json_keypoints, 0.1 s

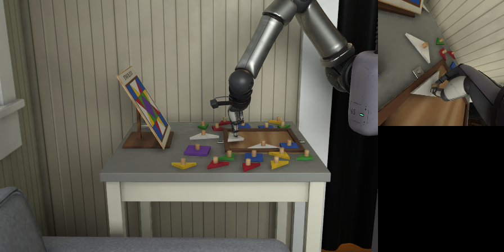R 405 -212 34, -10 1 -99, -12 -99 0, 3, tips 15 28 104, 14 49 105, 5 38 53, -9 37 47. Base. Camera 799 1001 406, -19 -95 -27, -98 20 -2
{"arm": {"points": [417.2, -213.7, 153.2, 406.4, -200.7, 33.8, 403.7, -223.2, 33.8], "thumb": [14.9, 28.4, 104.3], "index": [14.2, 49.0, 105.5], "middle": [5.3, 38.1, 52.8], "ring": [-8.7, 36.6, 47.0]}, "base": [0.0, 0.0, 0.000]}

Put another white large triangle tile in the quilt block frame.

{"arm": {"points": [418.7, -214.7, 148.0, 407.9, -202.8, 28.7, 405.3, -222.9, 28.6], "thumb": [15.1, 37.3, 101.3], "index": [15.2, 40.0, 102.4], "middle": [5.3, 38.2, 52.7]}, "base": [0.0, 0.1, 0.000]}
